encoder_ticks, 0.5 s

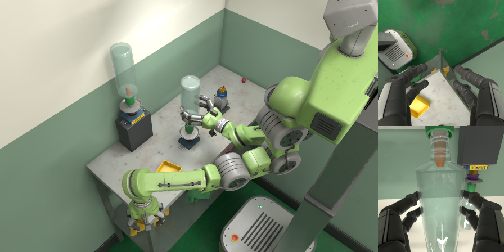R joints -64 -5 19 96 78 76 136, 487 136 235, 100 3 0, -3 100 -1, 72, tips 19 -44 146, 18 44 146, -18 44 146, -18 -44 146. L joints 60 -12 83 42 121 147 -63, 298 571 131, 0 0 -100, 56 83 0, 53, tips 18 35 146, 18 -34 146, -18 -34 146, -18 34 146. Torso joints 752. Base. Camera -117 832 1178, 43 -49 -76, -75 -67 1
1314,1991,2261,3143,2941,2915,3597,72,19,-44,146,18,44,146,-18,44,146,-18,-44,146,2729,1907,2987,2528,3419,3722,1327,53,18,35,146,18,-34,146,-18,-34,146,-18,34,146,752,0,0,2048

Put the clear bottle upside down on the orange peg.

1314,1993,2243,3124,2927,2908,3639,58,19,-28,145,18,19,142,-18,19,142,-18,-19,142,2729,1906,2988,2529,3419,3722,1327,54,18,35,146,18,-34,146,-18,-35,146,-18,34,146,752,0,0,2048
